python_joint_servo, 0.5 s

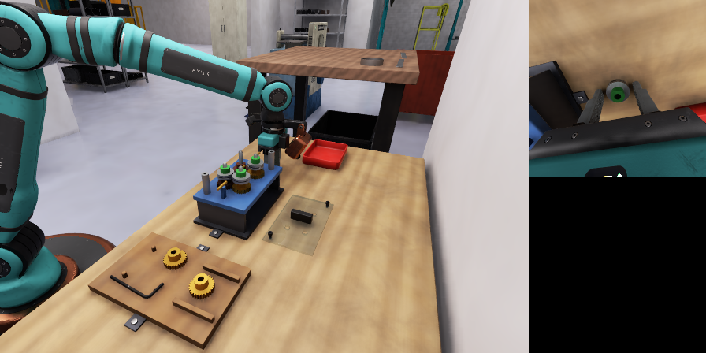R joints -31 20 90 0 71 37, 726 406 16, 0 0 -100, 10 100 0, 52. Camera 952 -309 412, -29 82 -49, 94 33 0
arm.servo_j([-0.548, 0.347, 1.563, -0.001, 1.233, 0.645])
arm.gripper.move(0.052)

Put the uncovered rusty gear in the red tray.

arm.servo_j([-0.546, 0.315, 1.415, -0.001, 1.412, 0.643])
